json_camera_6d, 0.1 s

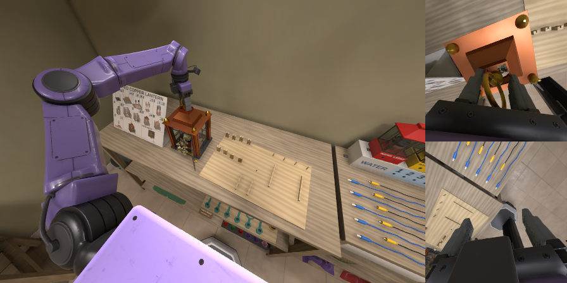R 612 125 277, 0 64 77, 32 72 -61, 94. L -129 -173 671, 0 64 77, 56 63 -53, 48. Base. Head 26 50. Camera 692, 0 -64 -77
{"right": {"position": [0.612, 0.125, 0.277], "rotation": [0.946, -0.251, 0.205, 0.324, 0.724, -0.609], "gripper": 0.094}, "left": {"position": [-0.129, -0.173, 0.671], "rotation": [0.826, -0.432, 0.361, 0.563, 0.632, -0.533], "gripper": 0.048}, "base": [0.000, 0.000, 0.000], "head": [0.455, 0.873]}

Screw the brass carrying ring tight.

{"right": {"position": [0.612, 0.125, 0.277], "rotation": [0.946, -0.251, 0.205, 0.324, 0.724, -0.608], "gripper": 0.094}, "left": {"position": [-0.129, -0.174, 0.671], "rotation": [0.826, -0.433, 0.361, 0.564, 0.632, -0.532], "gripper": 0.045}, "base": [0.000, 0.000, 0.000], "head": [0.455, 0.873]}
